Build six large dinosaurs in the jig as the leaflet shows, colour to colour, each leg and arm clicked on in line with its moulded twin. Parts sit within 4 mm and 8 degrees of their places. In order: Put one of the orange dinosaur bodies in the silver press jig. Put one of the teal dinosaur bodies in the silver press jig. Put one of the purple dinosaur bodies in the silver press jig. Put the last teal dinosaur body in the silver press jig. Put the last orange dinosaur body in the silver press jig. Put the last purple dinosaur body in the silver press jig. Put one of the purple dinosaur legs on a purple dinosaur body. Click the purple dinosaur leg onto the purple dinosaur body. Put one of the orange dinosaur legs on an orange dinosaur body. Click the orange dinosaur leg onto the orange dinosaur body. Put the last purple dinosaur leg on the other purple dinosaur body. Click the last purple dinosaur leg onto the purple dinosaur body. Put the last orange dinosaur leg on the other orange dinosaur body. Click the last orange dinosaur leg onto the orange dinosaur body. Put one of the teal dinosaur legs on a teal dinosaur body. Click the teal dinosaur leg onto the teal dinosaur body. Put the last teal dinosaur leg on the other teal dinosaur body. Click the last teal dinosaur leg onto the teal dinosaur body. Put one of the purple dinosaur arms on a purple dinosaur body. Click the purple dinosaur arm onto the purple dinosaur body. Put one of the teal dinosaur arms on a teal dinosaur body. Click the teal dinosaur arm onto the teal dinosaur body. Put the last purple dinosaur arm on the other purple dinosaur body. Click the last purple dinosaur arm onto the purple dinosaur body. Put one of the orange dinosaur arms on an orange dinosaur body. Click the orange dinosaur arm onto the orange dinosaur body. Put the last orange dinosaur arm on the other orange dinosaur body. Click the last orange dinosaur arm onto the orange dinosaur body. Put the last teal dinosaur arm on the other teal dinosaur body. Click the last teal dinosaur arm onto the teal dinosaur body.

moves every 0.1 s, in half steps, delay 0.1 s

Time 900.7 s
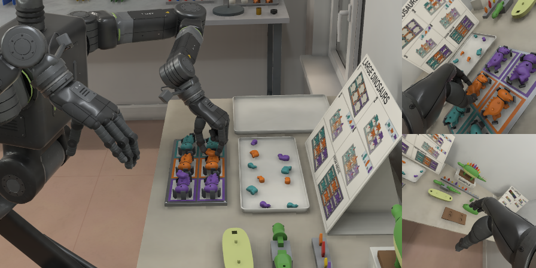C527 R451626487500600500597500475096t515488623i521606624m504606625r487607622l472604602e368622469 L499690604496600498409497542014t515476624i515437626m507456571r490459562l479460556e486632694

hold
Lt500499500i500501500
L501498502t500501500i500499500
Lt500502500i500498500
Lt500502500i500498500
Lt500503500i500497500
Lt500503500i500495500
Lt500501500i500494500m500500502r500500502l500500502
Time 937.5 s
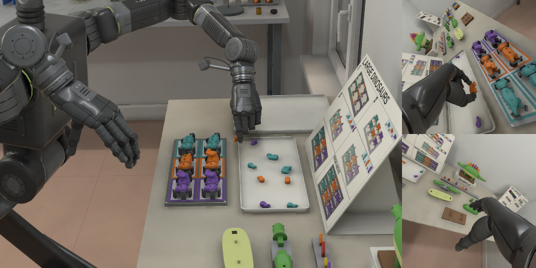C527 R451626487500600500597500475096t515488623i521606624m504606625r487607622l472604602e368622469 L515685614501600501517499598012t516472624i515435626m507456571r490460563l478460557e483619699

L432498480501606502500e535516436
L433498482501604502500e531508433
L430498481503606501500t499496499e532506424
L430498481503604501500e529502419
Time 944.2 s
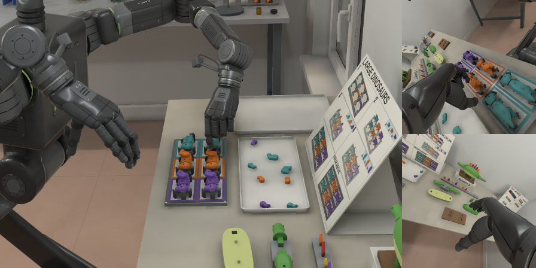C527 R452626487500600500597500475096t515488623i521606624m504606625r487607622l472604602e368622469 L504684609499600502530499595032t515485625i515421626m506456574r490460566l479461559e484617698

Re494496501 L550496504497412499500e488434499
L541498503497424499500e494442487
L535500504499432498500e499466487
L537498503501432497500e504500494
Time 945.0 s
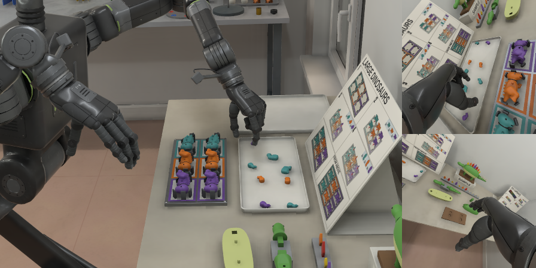C527 R452626487500600500597500475096t515488623i521606624m504606625r487607622l472604602e368622469 L524684610499600500420499559032t515485625i515421626m506456574r490460566l479461559e484613696

L575536506501406497500e538532428
L568542504501428497500e530526431
L550538504502454499500
L524524505500478500500
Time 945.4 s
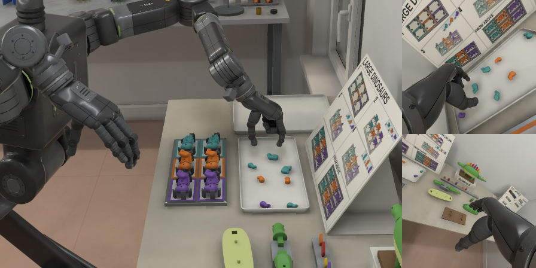C527 R452626487500600500597500475096t515488623i521606624m504606625r487607622l472604602e368622469 L537690611500600500401500510032t515485625i515421626m506456574r490460566l479461559e489618686

L506512504
hold
hold
hold
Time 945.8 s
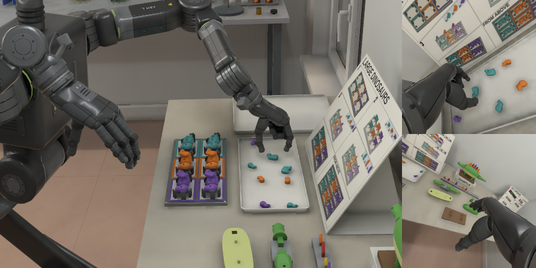C527 R452626487500600500597500475096t515488623i521606624m504606625r487607622l472604602e368622469 L540694611500600500400500500032t515485625i515421626m506456574r490460566l479461559e491620683

L497508503500502500500t500493500i500505500
L495516504500504500500t500492500
L495522504500504500500i500506500
L497518503t500494500i500506500
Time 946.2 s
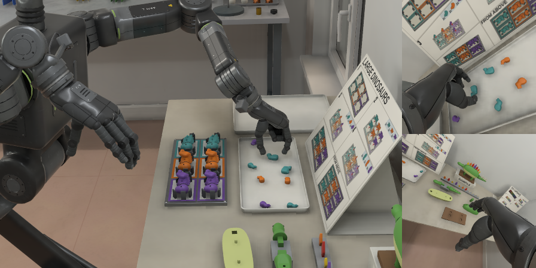C527 R452626487500600500597500475096t515488623i521606624m504606625r487607622l472604602e368622469 L540697611500600500400500502022t515478625i515425626m506456574r490460566l479461559e491622683

L499514503t500495500i500506500
L499510503t500494499i500506499
Lt500494499i500507499
Lt500495500
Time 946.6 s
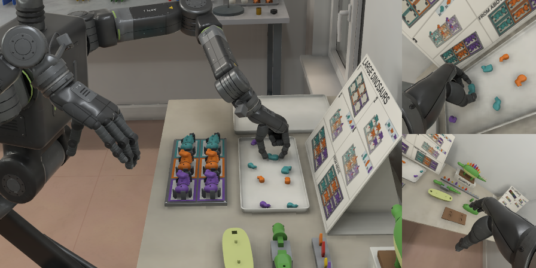C527 R452626487500600500597500475096t515488623i521606624m504606625r487607622l472604602e368622469 L540699611500600500400500503014t515473624i516432625m506456574r490460566l479461559e491623683

Lt500501500i499499500
Lt500499499i500501499m500500499r500500499l500500499
Lm500500498r500500498
Lt500497500i500504500m500500497l500500498
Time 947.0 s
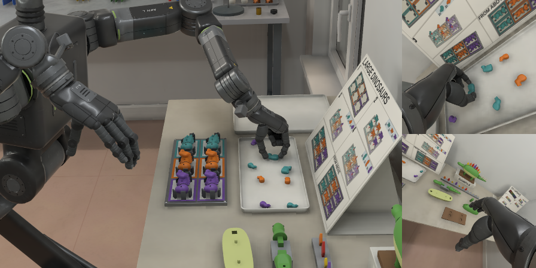C527 R452626487500600500597500475096t515488623i521606624m504606625r487607622l472604602e368622469 L540699611500600500400500503013t515472624i515433625m506456574r490460565l479461559e491623683

Lt500497500i500503500r500500498
Lm500500498
L501498502
L500496500
hold
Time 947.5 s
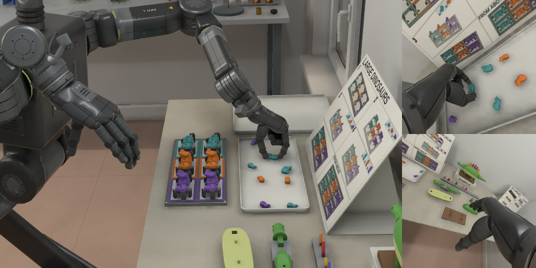C527 R452626487500600500597500475096t515488623i521606624m504606625r487607622l472604602e368622469 L540699611500600500400500502012t515472625i515434625m506456571r490460563l479461557e491623683

L498494501
L499486503
L499478503
L499472503
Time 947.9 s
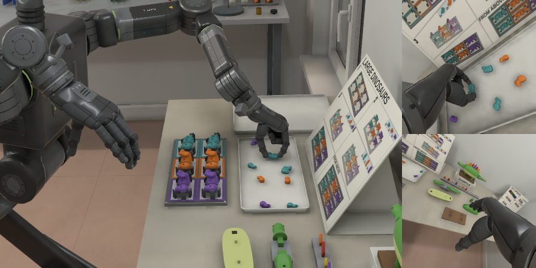C527 R452626487500600500597500475096t515488623i521606624m504606625r487607622l472604602e368622469 L540697611500600500400500503012t515472625i515434625m506456571r490460563l479461557e491622683

L499472503
L499480503
hold
hold
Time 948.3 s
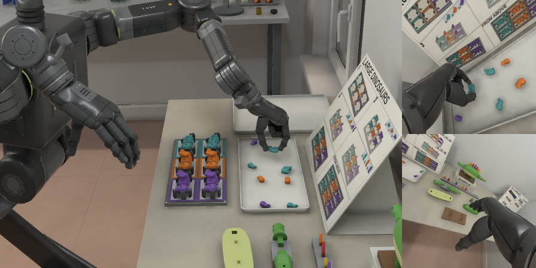C527 R452626487500600500597500475096t515488623i521606624m504606625r487607622l472604602e368622469 L540693611500600500400500503012t515472625i515434625m506456571r490460563l479461557e490620684

hold
L483490510500504500500e495486513
L461478520500508500500
L436464533500514500500
L418458542500518500500
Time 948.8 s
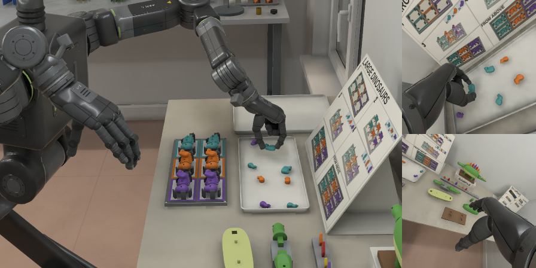C527 R452626487500600500597500475096t515488623i521606624m504606625r487607622l472604602e368622469 L535691614500600500400500506012t515472625i515434625m506456571r490460563l479461557e488617690

L403468548500524500500e457484579
L395482550498530501500e447492587
L393492550498534501500e439502589
L398498551498534501500e433512585
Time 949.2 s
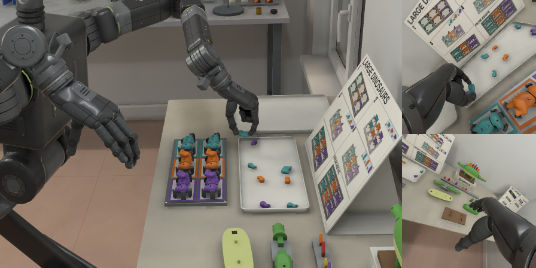C527 R451626487500600500597500475096t515488623i521606624m504606625r487607622l472604602e368622469 L515685623501600499403501524012t515472625i515434625m506456570r490460563l479461557e477616707

L418500542498528501500e440508571
L437508531499520503500
L469508514499512503500
L491506504
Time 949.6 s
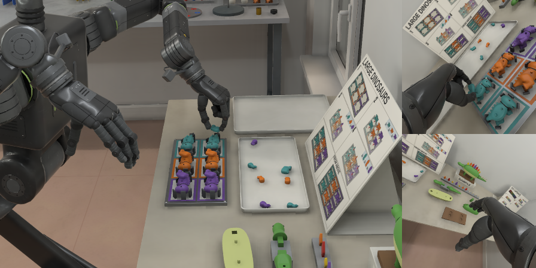C527 R451626487500600500597500475096t515488623i521606624m504606625r487607622l472604602e368622469 L501686630501600498408501540012t515472625i515434625m506456570r490460563l479461557e469618717

hold
L501502502
hold
hold
L501504502
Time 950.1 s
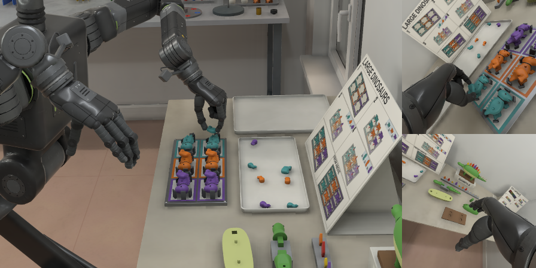C527 R451626487500600500597500475096t515488623i521606624m504606625r487607622l472604602e368622469 L499687630500600498409501542012t515472625i515434625m506456570r490460563l479461557e468618718

L502508504499498498500
L501512502
L499512503
L498512501
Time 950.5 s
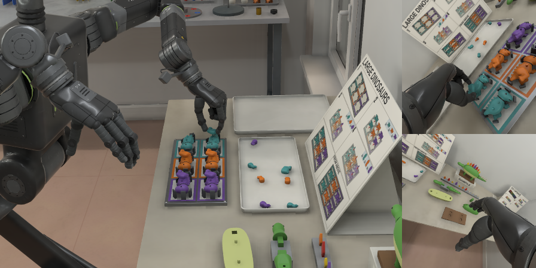C527 R451626487500600500597500475096t515488623i521606624m504606625r487607622l472604602e368622469 L500688631501600497409502541012t515472625i515434625m506456570r490460563l479461557e468619718

L501510502
hold
L501502502
hold
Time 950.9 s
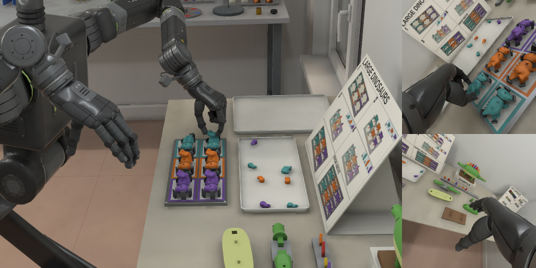C527 R451626487500600500597500475096t515488623i521606624m504606625r487607622l472604602e368622469 L499690631501600498409502541012t515472625i515434625m506456570r490460563l479461557e468620718

hold
hold
Li500501500
Lt500499500
Lt500501500i500499500
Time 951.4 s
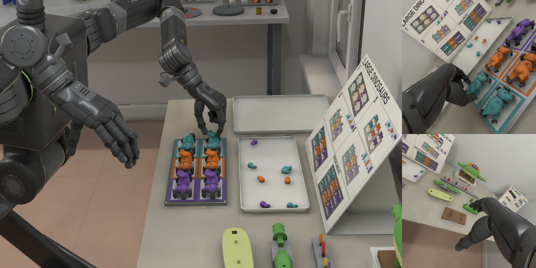C527 R451626487500600500597500475096t515488623i521606624m504606625r487607622l472604602e368622469 L499690631501600498409502541012t515472625i515433625m506456570r490460563l479461557e468620718

Lt500502500i500499500
Lt500502500i500498500
Lt500503500i500497500
L500498500t500503500i500497500
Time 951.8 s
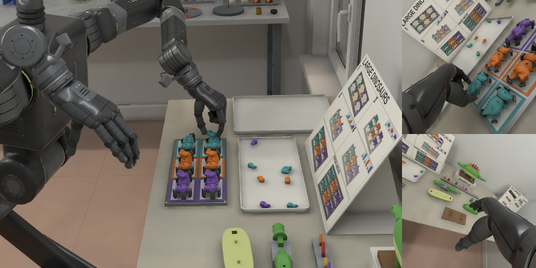C527 R451626487500600500597500475096t515488623i521606624m504606625r487607622l472604602e368622469 L499690631501600498409502541015t515474625i516432625m506456570r490460563l479461557e468620718

Lt500503500m500500502r500500501l500500501
Lr500500502l500500502
Lm500500502
Li499500500m500500502r500500502
L501496502l500500501
L499490503
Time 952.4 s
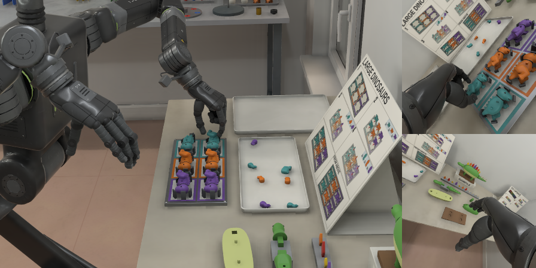C527 R451626487500600500597500475096t515488623i521606624m504606625r487607622l472604602e368622469 L499690631501600498409502541020t515477625i515429625m506456573r491460566l479461559e468620718

L493484503m500500501
L485482507
L481486511
L479494512
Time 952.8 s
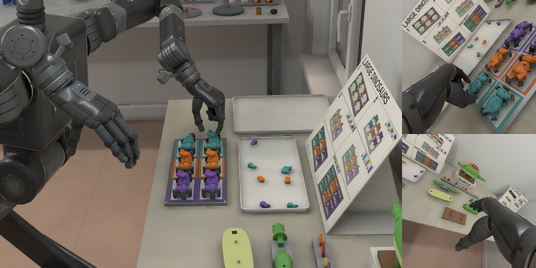C527 R451626487500600500597500475096t515488623i521606624m504606625r487607622l472604602e368622469 L498687631501600498409502541020t515477625i515429626m506457574r491460566l478461560e466620720

L485506507
L495514502
L498520501
L499526503
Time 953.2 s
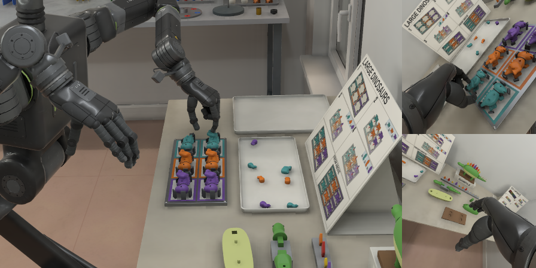C527 R451626487500600500597500475096t515488623i521606624m504606625r487607622l472604602e368622469 L495688632501600497409502541019t515477625i515429625m506457574r491460566l478461560e465621721

hold
L497520503i501499501
L499506503
L499492503
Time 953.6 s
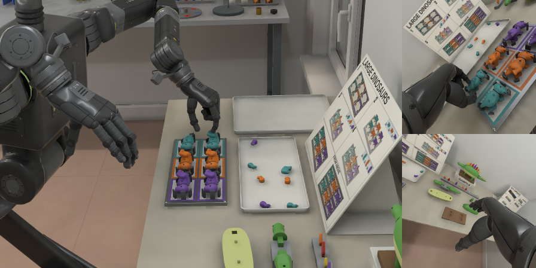C527 R451626487500600500597500475096t515488623i521606624m504606625r487607622l472604602e368622469 L495688632503600497409504541019t515477625i515430625m506457574r491460566l478461560e465621721

L501490502
L501492502
hold
hold
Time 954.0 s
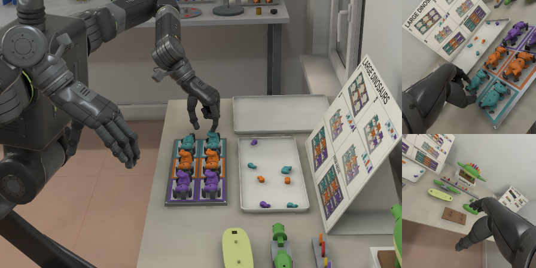C527 R452626487500600500597500475096t515488623i521606624m504606625r487607622l472604602e368622469 L495687633501600497409502541020t515477625i516429626m506457574r491460566l478461560e465621721

hold
hold
hold
L502498499e503492497
hold
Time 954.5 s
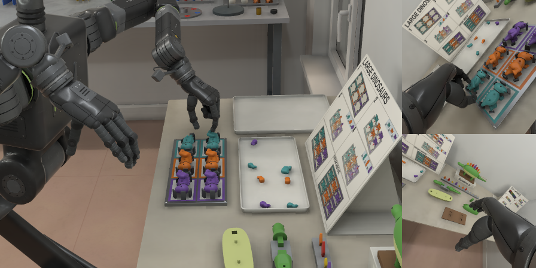C527 R451626487500600500597500475096t515488623i521606624m504606625r487607622l472604602e368622469 L495687633501600498409502541020t515477625i516429626m506457574r491460566l478461560e464621721

L502500499
hold
hold
hold
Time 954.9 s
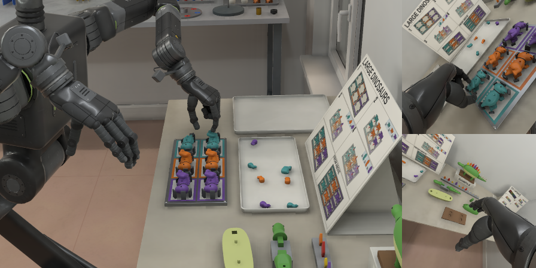C527 R451626487500600500597500475096t515488623i521606624m504606625r487607622l472604602e368622469 L495687632501600498409502541020t515477625i516429626m506457574r491460566l478461560e465620721

L500486500501500502500t500505500i499496500
L500472500503500501500t500508500i499492500
L500466500
L500472500504500500500
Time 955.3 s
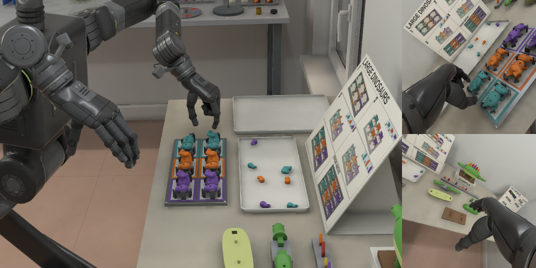C527 R451626487500600500597500475096t515488623i521606624m504606625r487607622l472604602e368622469 L495683632500600499409501541030t515484625i515422626m506457574r491460566l478461560e465618721

L501484502t500502500
hold
L501498502
hold
hold
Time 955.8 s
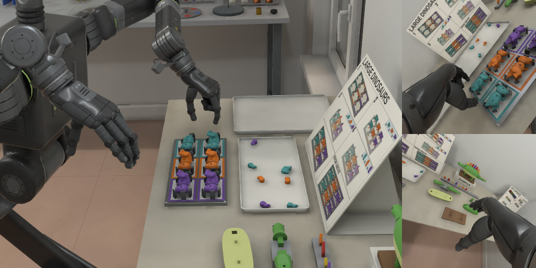C527 R451626487500600500597500475096t515488623i521606624m504606625r487607622l472604602e368622469 L495681632500600500409500541032t515485625i515421626m506457574r491460566l478461560e465617720

R498492501 L500494500e498520501
R498480501e498484501 L499480498499500498500e491548509
R499468503e498472501 L500470500e484564509
R502470504e500470500 L502472504e483564506
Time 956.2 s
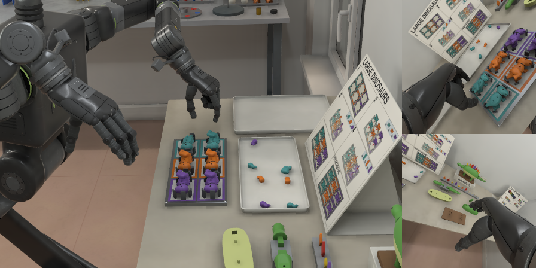C527 R451623487500600500597500475096t515488623i521606624m504606625r487607622l472604602e368619470 L495677632501600500409501541032t515485625i515421626m506457574r491460566l478461560e464624721

R503482501e500482500 L502484504e481564497
Re502498499 L501496502499500503500e488552497
hold
L502498499500500500500
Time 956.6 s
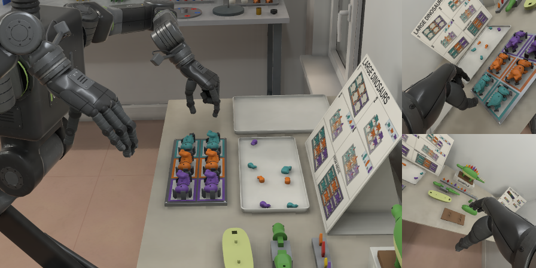C527 R451621487500600500597500475096t515488623i521606624m504606625r487607622l472604602e368617470 L495676633500600500409500541032t515485625i515421626m506457574r491460566l478461560e461634721

hold
R501498502
B500498502
B502488510
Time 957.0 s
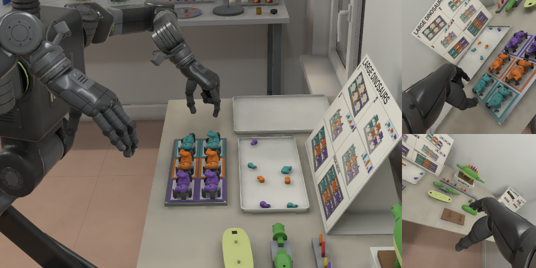C527 R451620487500600500597500475096t515488623i521606624m504606625r487607622l472604602e368617469 L495675632500600500409500541032t515485625i515421626m506457574r491460566l478461560e462634721

B504474522
B507460533
B508455537
B508457534
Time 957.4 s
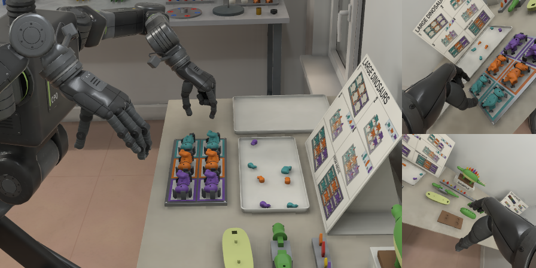C527 R460620478500600500599500483096t515488623i521606624m504606625r487607622l472604602e378617454 L491675627500600500406500533032t515485625i515421626m506457574r491460566l478461560e451634712

B505468526
B502485513
hold
hold
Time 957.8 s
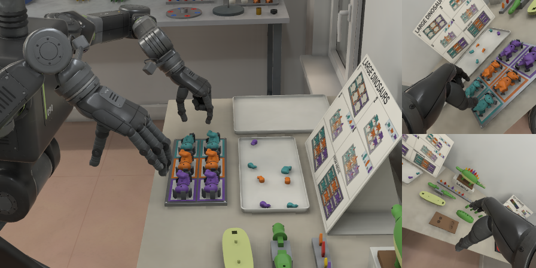C527 R466621473500600501599500488096t515488623i521606624m504606625r487607622l472604602e386617444 L490675622500600500404500529032t515485625i515421626m506457574r491460566l478461560e444633707

hold
L500498491
hold
hold
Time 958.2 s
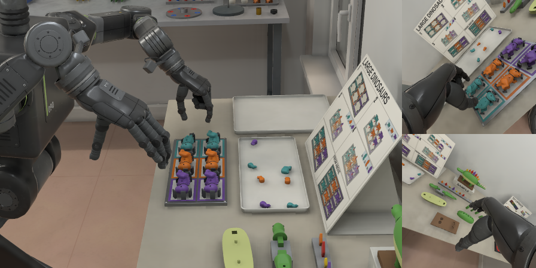C527 R465621473500600500599500488096t515488623i521606624m504606625r487607622l472604602e385617445 L490675623500600500404500529032t515485625i515421626m506457574r491460566l478461560e445634707

hold
hold
L517502494500514500500
L538506483500532500500
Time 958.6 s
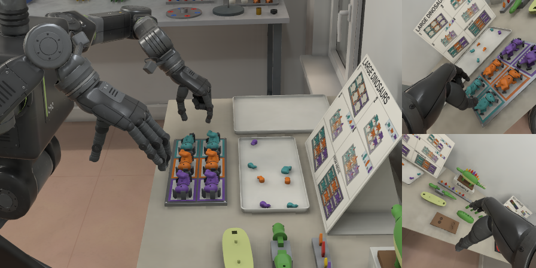C527 R465620474500600500599500488096t515488623i521606624m504606625r487607622l472604602e385617445 L491676623500600500405500532032t515485625i515421626m506457574r491460566l478461560e445634706

L564512467500556500500
L582516458500572500500
L593518454498580501500
L595518453498582501500
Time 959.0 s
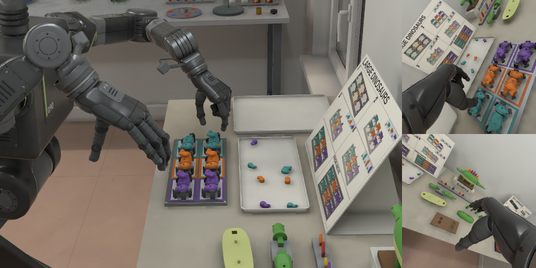C527 R465620473500600500599500488096t515488623i521606624m504606625r487607622l472604602e385617445 L506679615499600501429499570032t515485625i515421626m506457574r491460566l478461560e452636701

L595516453499582498500
L595518453499582498500
L589518455499578498500
L582518458499570498500
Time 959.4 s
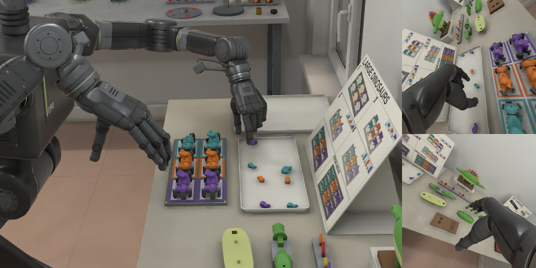C527 R466621473500600500599500488096t515488623i521606624m504606625r487607622l472604602e385617445 L525683605499600501478499597032t515485625i515421626m506457574r491460566l478461560e468640683

L578520463499560498500
L570530466499546498500
L566536470499534498500
L556536474499526498500
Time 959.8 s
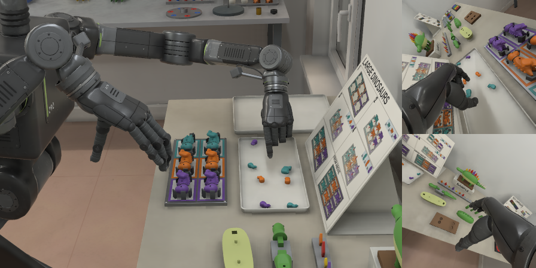C527 R466621473500600500599500488096t515488623i521606624m504606625r487607622l472604602e385617445 L540689597499600500513500599032t515485625i515421626m506457574r491460566l478461560e480641658

L547530479501518497500
L530522489501510497500
L513512499501504497500
L502506505
